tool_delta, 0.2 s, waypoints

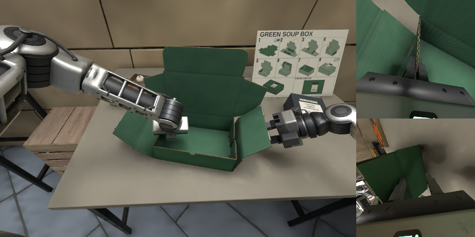R 239 394 301, -80 58 17, 57 81 -12, 52. L -28 456 367, -4 90 43, 100 1 7, 5. Base. Head 11 46. Camera 479, 0 72 70, 100 0 0

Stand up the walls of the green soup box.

R501491508497500500494 L494502505498499501499 B500500500 E500499
